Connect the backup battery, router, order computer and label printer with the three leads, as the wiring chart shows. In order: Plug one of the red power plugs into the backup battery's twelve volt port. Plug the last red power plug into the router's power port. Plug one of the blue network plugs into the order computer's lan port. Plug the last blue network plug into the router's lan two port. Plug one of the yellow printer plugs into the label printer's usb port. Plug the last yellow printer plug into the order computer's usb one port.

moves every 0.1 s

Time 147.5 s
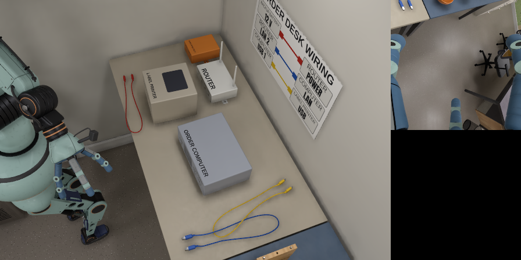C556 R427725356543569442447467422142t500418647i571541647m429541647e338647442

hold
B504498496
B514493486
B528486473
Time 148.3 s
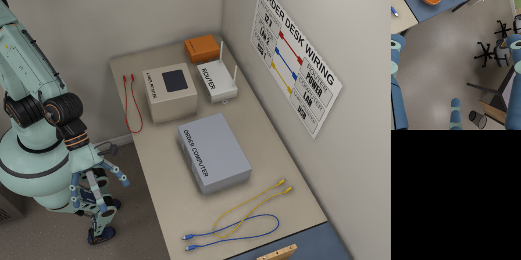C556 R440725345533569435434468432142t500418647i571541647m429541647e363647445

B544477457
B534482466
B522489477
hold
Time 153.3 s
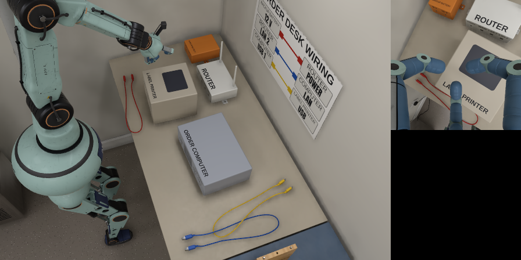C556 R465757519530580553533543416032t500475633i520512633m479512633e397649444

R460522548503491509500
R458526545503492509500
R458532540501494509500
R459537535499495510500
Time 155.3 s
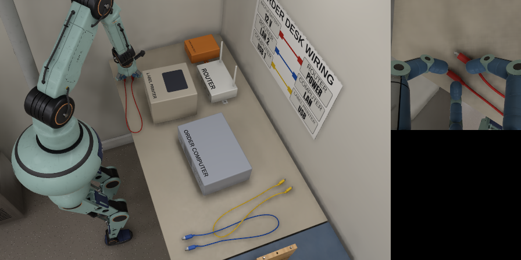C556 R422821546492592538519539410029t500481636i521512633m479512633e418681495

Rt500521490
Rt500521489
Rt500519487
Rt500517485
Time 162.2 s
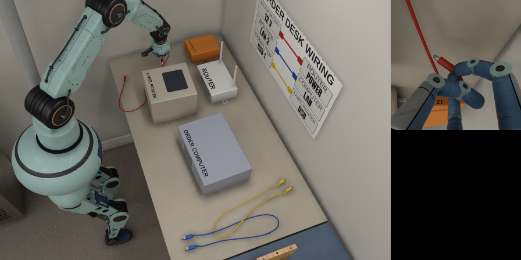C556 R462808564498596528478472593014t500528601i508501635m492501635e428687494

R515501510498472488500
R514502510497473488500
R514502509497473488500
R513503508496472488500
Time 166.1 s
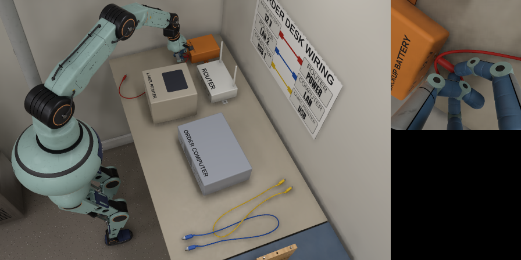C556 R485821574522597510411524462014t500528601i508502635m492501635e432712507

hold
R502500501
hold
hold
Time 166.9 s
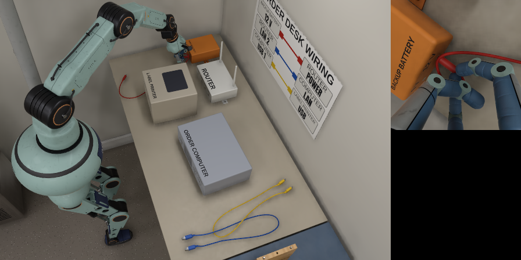C556 R486821574532594513414534463015t500528601i509504635m492503635e430710507

R503499502502499495500
R504499502
R505499502
R505500502
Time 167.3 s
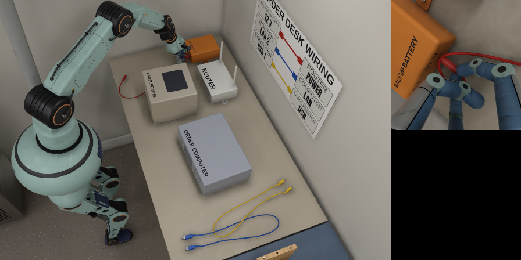C556 R486821575536592514415538463016t500528601i509505636m492505636e430709507

R505500502
R506499502
R506499503
R506500503t500500498
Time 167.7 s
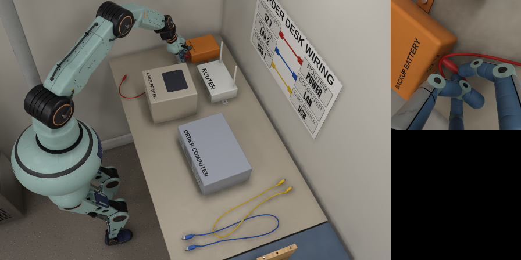C556 R487821575536592514415538463017t500528602i509507636m492506636e430710507

R507500503
Rt500500499
R507499502i489492492
R508499503t500500501m512492491
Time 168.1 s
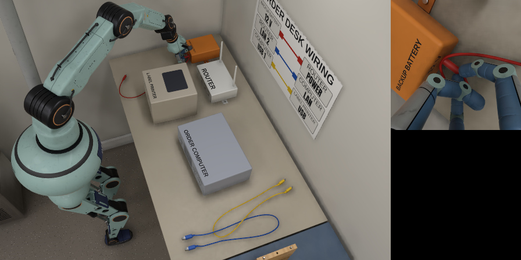C556 R488821575536592514415538463018t500528600i508509636m492508636e430710507

Rt500500502
R506499502
R503499501
R499499500
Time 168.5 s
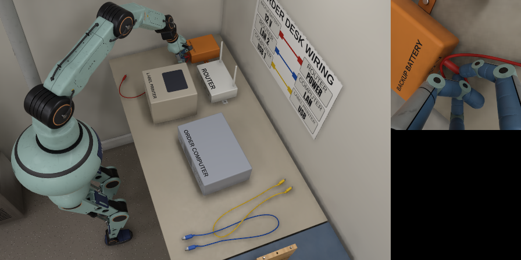C556 R488821575536592514415538463018t500528602i509509636m492508637e430710507

R498499499
R497499499
hold
hold
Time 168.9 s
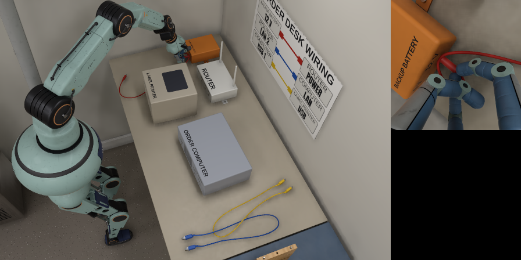C556 R486821575536592515416539463015t500528602i509504636m492503636e430709507

hold
hold
R498499499
R495499498
R494499498
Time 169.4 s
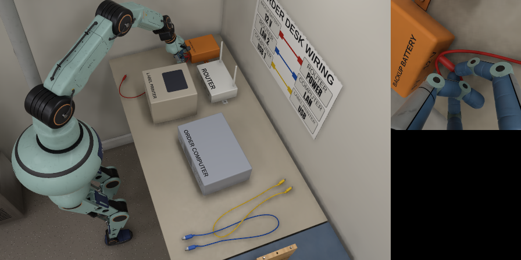C556 R486821574536592515416539463014t500528602i508502635m492500635e429708507

R493500498
R492500497t500500498
R492499497500501500500m512501493
R493496498500505501500
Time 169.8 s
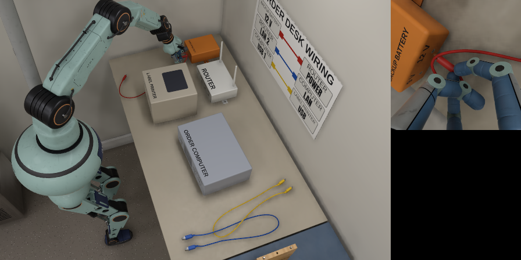C556 R483821573536592514415539464014t500528600i508501635m492500635e428706507

R492495497499510503500
R490492496499516505500
R488489495499521506500
R487487494499523507500
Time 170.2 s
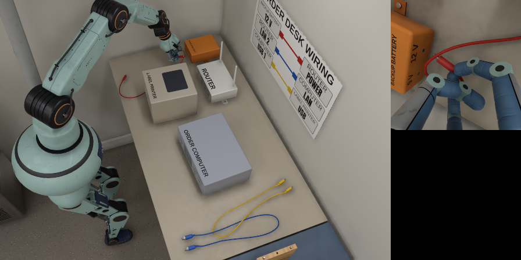C556 R478817571531595505406532488014t500528600i508501635m492500635e426705507

R487487494500523508500
R488487495502523509500
R490486496503522509500
R491485496503522510500
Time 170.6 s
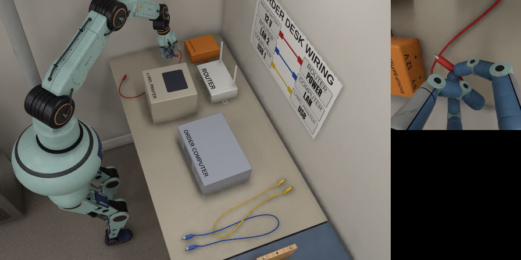C556 R472811569519598499404519521013t500528600i508501635m492500635e426702506

R491486496504522510500
R491486496504522510500
R491486496504522511500
R491486496504521511500
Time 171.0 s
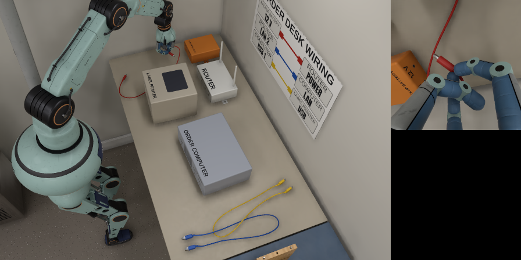C556 R468805567504600502415502553014t500528600i508501635m492500635e427698503

R491487495504520510500
R493489496503517508500
R495492497502513506500
hold
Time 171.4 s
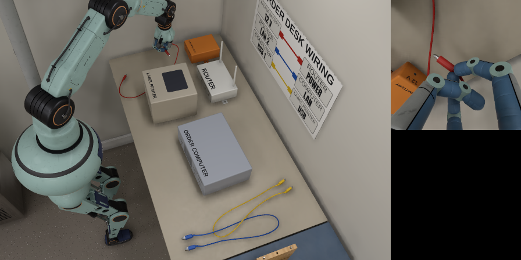C556 R465800566494600506430492571013t500528600i508501635m492500635e428694499

R500499500500502501500
R500500500
hold
R500499500500499499500
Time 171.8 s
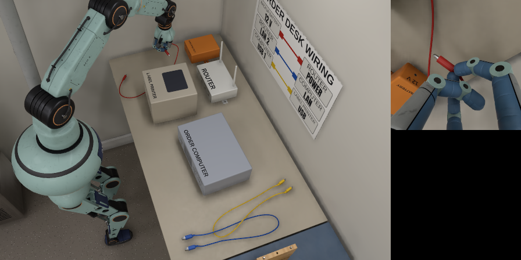C556 R465800566494600506430491571013t500528600i508501635m492500635e428693499

R501498501497497496500
R502497501493495493500
R502496502489491488500
R504495503487487484500
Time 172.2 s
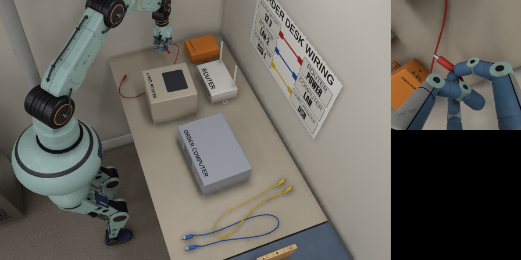C556 R466799566507600494423509563013t500528600i508501635m492500635e425694502

R505495504488483483500
R506496503490481484500
R507499503492478486500
R508501504494476487500
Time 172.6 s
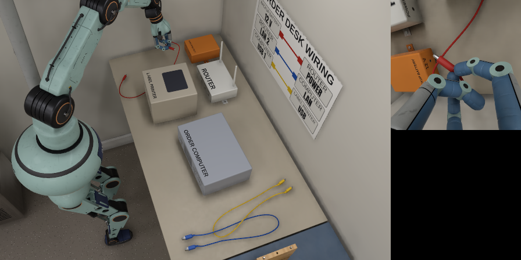C556 R470798567532594487413535535013t500528600i508501635m492500635e419696506

R508504504496475489500
R508507504498475492500
R509511504500474496500
R510514504500474499500
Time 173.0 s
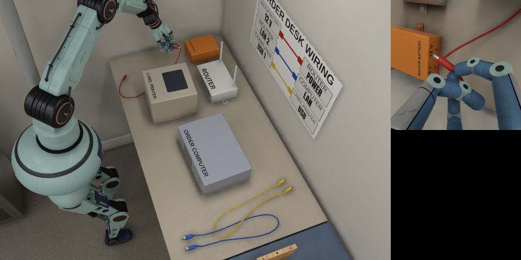C556 R474801570544590500410544499013t500528600i508501635m492500635e418693505

R511519504500475503500
R511524505500477506500
R511526505499481508500
R510527504498485509500
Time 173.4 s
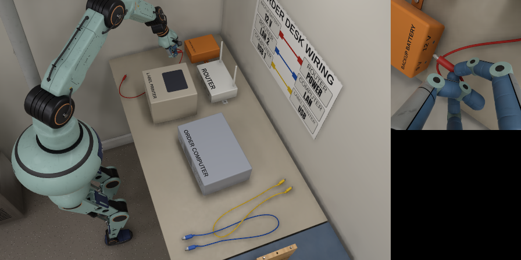C556 R478812572534594511411535470013t500528600i508501635m492500635e424698505

R511527504498489509500
R512525504497492508500
R510517504498496505500
R505508502
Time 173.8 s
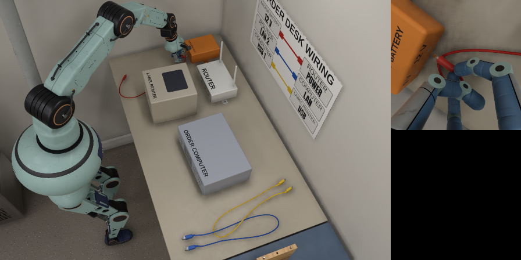C556 R482821574523597510412525461013t500528600i508501635m492500635e430709506

R502503500
hold
hold
hold
R502500501
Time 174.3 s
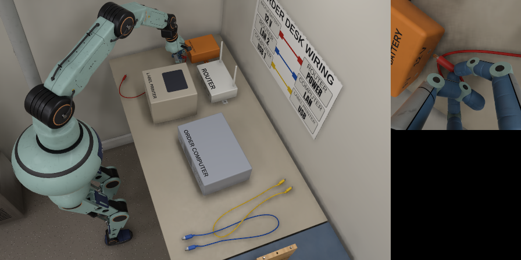C556 R483821574524597510412526461013t500528600i508501635m492500635e431710506

R504500502
R504500502
R504500502
R504500502
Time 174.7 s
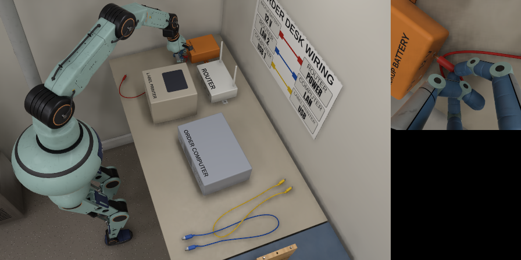C556 R484821574523597510412526461014t500528600i508502635m493501635e431712507

R504500501
R504500501
hold
hold
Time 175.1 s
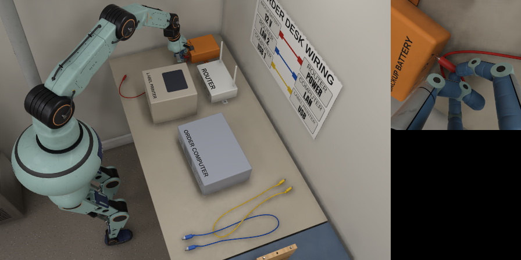C556 R485821574523597510412526461014t500528600i508503635m493502635e432713507

hold
R502497500500498498500
R504495500500496497500
R504496501501496496500
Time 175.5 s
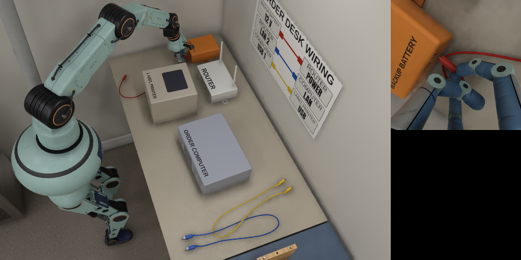C556 R486820574526596511414528458014t500528600i509504635m493503636e432712506

R504498501501497497500
R504499502500498498500
R505499502
R505500503
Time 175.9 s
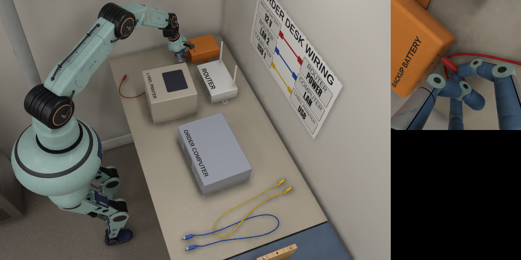C556 R487820574528595511415530456016t500528600i508507636m492505636e431711506

R506500503
R506500503
R506499503
R507500503
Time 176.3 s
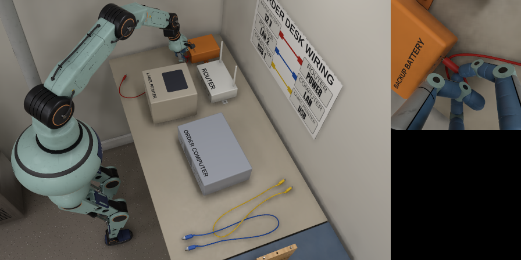C556 R487820575528595511415530456018t500528600i508509636m492507637e432712506

R507500503
R507500503
R507500502
hold
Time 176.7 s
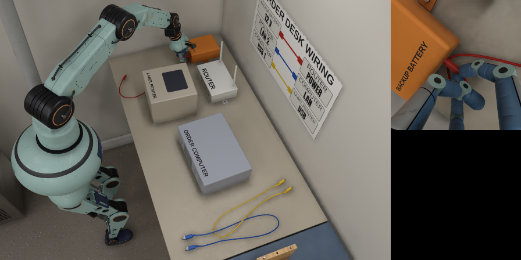C556 R488820575528595511415530456018t500528600i508509636m492507637e432713507

hold
R502500501
R498500499
R496499498
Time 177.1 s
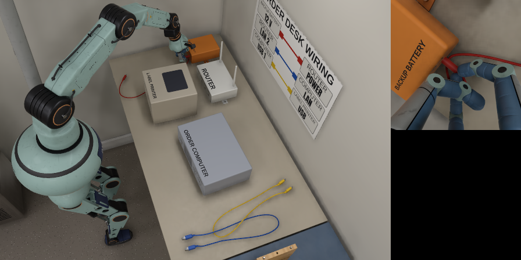C556 R488820575528595512415530456016t500528600i508506636m492504636e432712506

R496499498
R497499499
hold
hold
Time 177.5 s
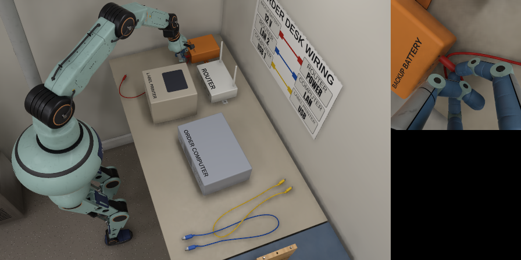C556 R487820574528595512415530456014t500528600i509503635m492501636e431711506

hold
Ri509505501m491505501
Ri512508506m489508505
Ri513510507m488510507
Ri510507506m489509507
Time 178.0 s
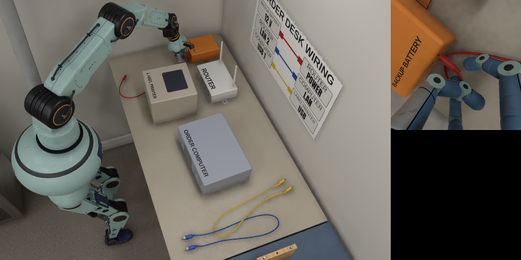C556 R487820574528595512416530456032t500528600i520511641m482510641e431711506

Rt500500501i502502504m496503504
Rt500500502i498499503m500500503
Ri497499503m501499503
Rm501500502
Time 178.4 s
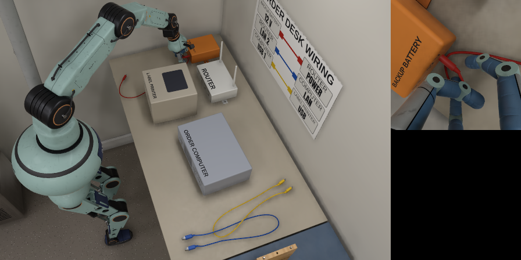C556 R487820574528595512415530456034t500528602i520512645m479511646e431711506

Rt500500501i499500502
hold
hold
R500493500
R501484499
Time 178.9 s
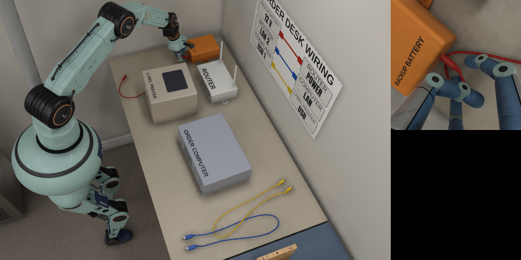C556 R487818574528595512416530456034t500528603i520511647m480512646e431710506

R504464492498501501500
R507447483497502503500
R512442471496503505500
R517449461495504506500
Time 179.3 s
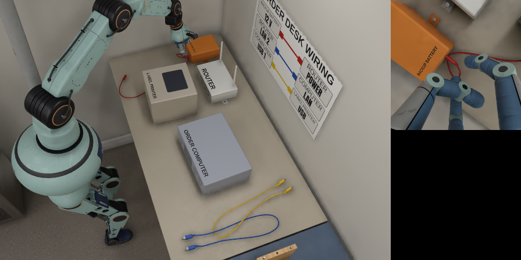C556 R491797565524597507413525458034t500528602i520511647m480512646e431697499

R521457453494506508500
R524464446494507509500
R526473442494508510500
R527480440495508512500
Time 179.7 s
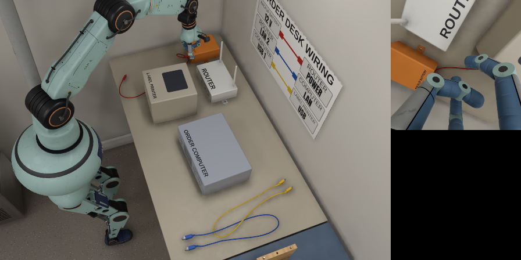C556 R500783541511599498407510466034t500528603i520511647m480512646e436687487

R528485439496508514500
R527489439497508515500
R521495451498505516500
R514498468500501515500
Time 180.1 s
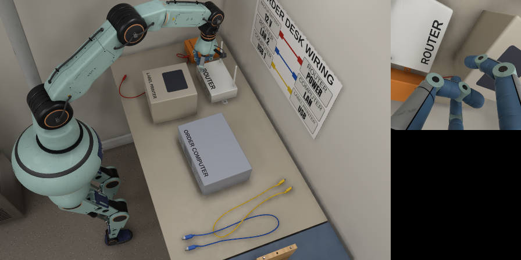C556 R510779518488599495404487474034t500528602i520511647m480512646e446690477

R507500485501500509500
hold
hold
R500500500
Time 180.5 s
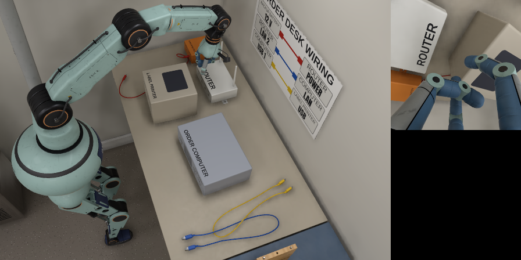C556 R511779516483599496405483474034t500528602i520511647m480512646e450694475

hold
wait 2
R501500500
hold
hold
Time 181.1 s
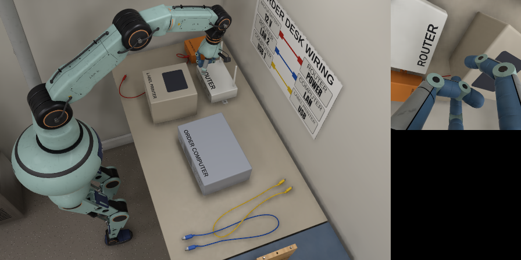C556 R511779516483599496405483474034t500528603i520511647m480512646e450694475

hold
Rt500491519i510506500m488507501
Rt500485526i514508502m485509503
Rt500483524i514508502m485509502
Rt500484515i515508501m485508501
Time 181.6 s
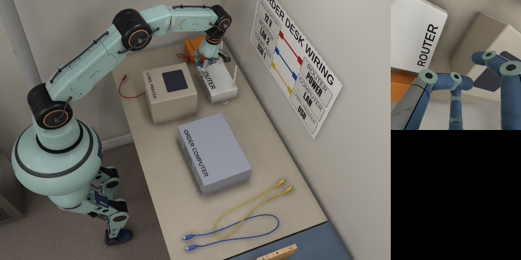C556 R511779516483599496405483474044t500515627i531518648m466520648e450694475

Rt500478516i513507499m487507499
Rt500480513i513507499m487507499
Rt500485505i512507498m490506498
Rt500488502
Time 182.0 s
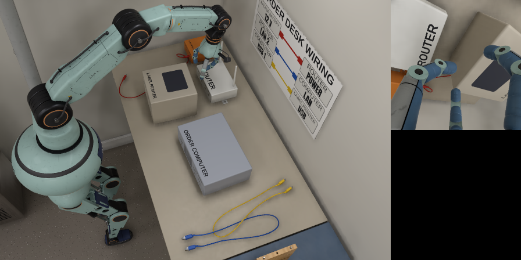C556 R511779516483599496405483474063t500491643i547527648m451528648e450694475

Rt500488501
Rt500482504
Rt500476506
Rt500475504
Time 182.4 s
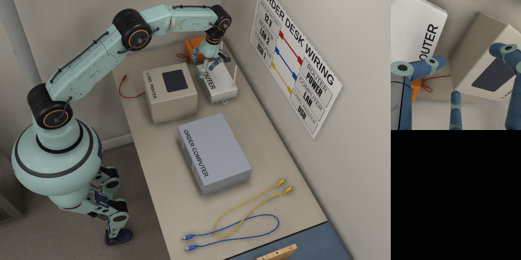C556 R511779516483599496405483474083t500470647i552530647m448530647e450694475

R500501500t500478501
R499507500t500481498
R499514500t500486498
R500522500
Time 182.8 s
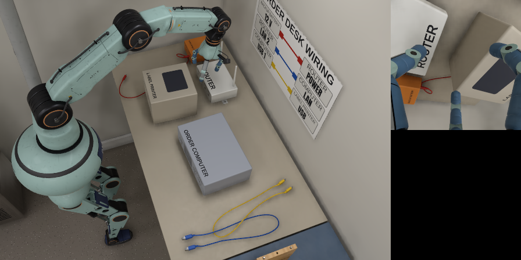C556 R511782516483599496405483474101t500444647i552530647m448530647e450695475

R499528500
R499530501
R499531501t500499500
R498531500
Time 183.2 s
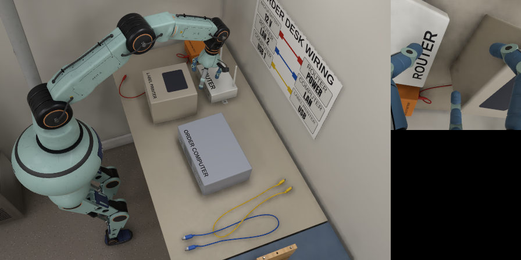C556 R511795516483598495405483474103t500441647i552530647m448530647e452700477

R496529499
R493520498
R489512497
R486504496
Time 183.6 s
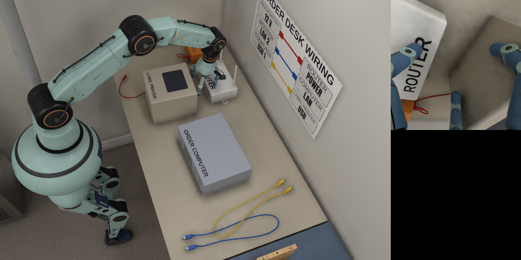C556 R508804516483598495405483474104t500440647i552530647m448530647e453701477

R483501495
R481500495i500504500m500503500
R477502494i500513500m500512500
R474503493i505518499m497517499
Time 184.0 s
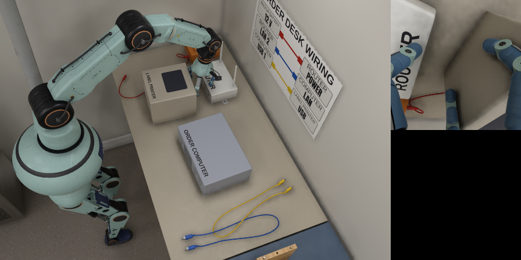C556 R503804514484599496405483474097t500440647i552518647m448518647e450696476

R473503493i509521498m492521498
R475502494i511522497m489522497
R480499495i509521496m490521496
R482499495
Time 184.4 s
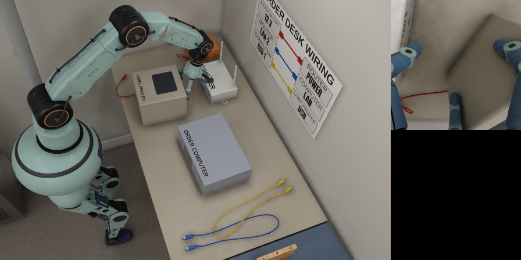C556 R495805512483599496405483474112t500440647i558532646m443531646e447691476

R482499495
R486499496
Rm509497501
Rm515496501
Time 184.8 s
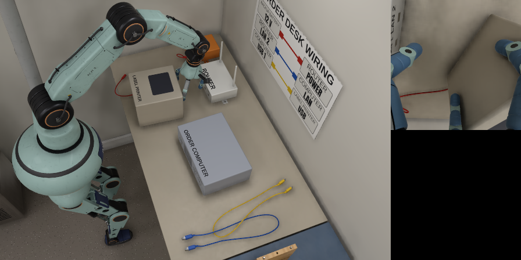C556 R492804511483599496405483474113t500440647i559533646m443531646e446688475

Ri501510499m519495501
Rt500504500i492498501m504499500
R500499500t500508500i487495501m508495499
R505495502501502498500t500508500m510494494
